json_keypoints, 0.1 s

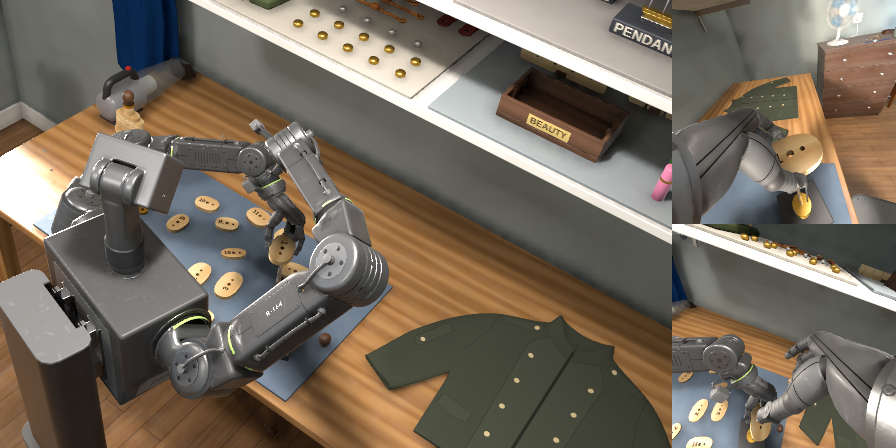R 440 54 552, -6 40 -91, 99 15 0, 51, tips 13 -4 104, 13 83 105, 5 37 62, -9 33 55, -18 32 50. L 449 52 319, -40 -30 -86, -60 80 0, 34, tips 14 -6 104, 13 -67 105, 5 -38 53, -9 -36 47, -18 -35 43. Base. Camera -364 -863 1596, 52 49 -70, 76 -64 11
{"right": {"points": [447.9, 5.3, 661.3, 405.1, 48.1, 551.8, 475.6, 58.9, 551.7], "thumb": [12.9, -4.1, 104.4], "index": [13.0, 82.8, 105.0], "middle": [4.7, 36.9, 62.1], "ring": [-8.6, 33.4, 55.5], "little": [-18.4, 32.3, 50.3]}, "left": {"points": [497.3, 88.4, 422.1, 432.9, 73.3, 318.4, 465.0, 30.3, 318.6], "thumb": [13.8, -6.4, 104.4], "index": [12.8, -67.4, 105.1], "middle": [5.1, -37.9, 52.7], "ring": [-8.8, -35.7, 47.0], "little": [-18.4, -35.5, 42.7]}, "base": [0.0, 0.0, 0.000]}

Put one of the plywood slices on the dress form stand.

{"right": {"points": [447.9, 5.4, 661.4, 404.8, 48.2, 551.8, 475.8, 59.1, 551.7], "thumb": [12.8, -4.0, 104.6], "index": [13.0, 82.0, 105.4], "middle": [4.7, 36.9, 62.0], "ring": [-8.6, 33.4, 55.3], "little": [-18.2, 32.3, 50.3]}, "left": {"points": [497.2, 88.2, 416.7, 437.7, 67.4, 312.8, 460.8, 36.8, 312.8], "thumb": [14.1, -26.3, 102.4], "index": [14.5, -49.5, 102.1], "middle": [5.1, -37.4, 52.9], "ring": [-9.0, -35.9, 46.8], "little": [-17.9, -35.1, 42.7]}}
